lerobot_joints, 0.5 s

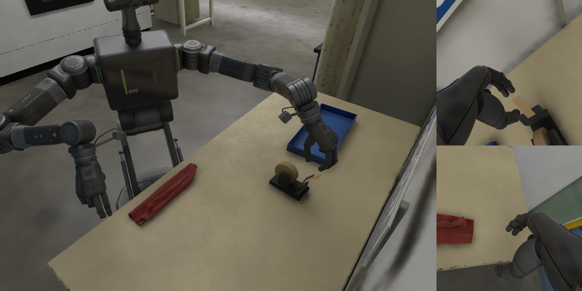R joints 75 52 -65 115 50 -82 58, 521 -212 893, 0 0 -100, 100 0 0, 68, tips 15 5 124, 24 88 126, 6 88 125, -10 40 66, -22 39 59. L joints 88 46 -59 66 50 -81 38, 665 416 973, 0 -1 -100, -91 -42 1, 32, tips 15 -23 124, 23 -70 125, 6 -70 125, -10 -40 66, -21 -39 59. Torso joints 221. Base. Camera 1167 -101 1592, -71 28 -64, 36 93 0
{"right_j1.pos": 74.8, "right_j2.pos": 52.3, "right_j3.pos": -64.7, "right_j4.pos": 115.2, "right_j5.pos": 50.0, "right_j6.pos": -82.3, "right_j7.pos": 57.5, "right_grip.pos": 71, "right_thumb_x.pos": 14.7, "right_thumb_y.pos": 5.1, "right_thumb_z.pos": 124.4, "right_index_x.pos": 24.0, "right_index_y.pos": 87.7, "right_index_z.pos": 125.6, "right_middle_x.pos": 6.5, "right_middle_y.pos": 88.1, "right_middle_z.pos": 125.2, "right_ring_x.pos": -9.8, "right_ring_y.pos": 40.3, "right_ring_z.pos": 65.7, "right_little_x.pos": -21.6, "right_little_y.pos": 38.9, "right_little_z.pos": 59.3, "left_j1.pos": 87.8, "left_j2.pos": 45.6, "left_j3.pos": -58.5, "left_j4.pos": 66.0, "left_j5.pos": 50.2, "left_j6.pos": -81.4, "left_j7.pos": 38.4, "left_grip.pos": 33, "left_thumb_x.pos": 15.0, "left_thumb_y.pos": -23.2, "left_thumb_z.pos": 124.3, "left_index_x.pos": 23.3, "left_index_y.pos": -70.2, "left_index_z.pos": 125.1, "left_middle_x.pos": 6.4, "left_middle_y.pos": -70.0, "left_middle_z.pos": 125.5, "left_ring_x.pos": -9.8, "left_ring_y.pos": -40.2, "left_ring_z.pos": 65.9, "left_little_x.pos": -21.5, "left_little_y.pos": -38.7, "left_little_z.pos": 59.3, "t1.pos": 221.5, "forward.pos": 0.0, "left.pos": 0.0, "turn_left.pos": 0.0}

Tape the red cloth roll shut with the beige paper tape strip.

{"right_j1.pos": 74.8, "right_j2.pos": 52.3, "right_j3.pos": -64.6, "right_j4.pos": 115.2, "right_j5.pos": 50.0, "right_j6.pos": -82.3, "right_j7.pos": 57.5, "right_grip.pos": 71, "right_thumb_x.pos": 14.8, "right_thumb_y.pos": 5.0, "right_thumb_z.pos": 124.4, "right_index_x.pos": 23.9, "right_index_y.pos": 87.9, "right_index_z.pos": 125.6, "right_middle_x.pos": 6.4, "right_middle_y.pos": 88.0, "right_middle_z.pos": 125.1, "right_ring_x.pos": -9.8, "right_ring_y.pos": 40.2, "right_ring_z.pos": 65.7, "right_little_x.pos": -20.8, "right_little_y.pos": 38.5, "right_little_z.pos": 59.5, "left_j1.pos": 89.4, "left_j2.pos": 43.7, "left_j3.pos": -58.7, "left_j4.pos": 60.6, "left_j5.pos": 48.8, "left_j6.pos": -80.5, "left_j7.pos": 36.8, "left_grip.pos": 33, "left_thumb_x.pos": 15.0, "left_thumb_y.pos": -23.3, "left_thumb_z.pos": 124.1, "left_index_x.pos": 23.3, "left_index_y.pos": -70.3, "left_index_z.pos": 125.0, "left_middle_x.pos": 6.4, "left_middle_y.pos": -70.1, "left_middle_z.pos": 125.4, "left_ring_x.pos": -9.8, "left_ring_y.pos": -40.2, "left_ring_z.pos": 66.5, "left_little_x.pos": -21.3, "left_little_y.pos": -38.7, "left_little_z.pos": 59.4, "t1.pos": 221.5, "forward.pos": 0.0, "left.pos": -0.1, "turn_left.pos": 0.0}
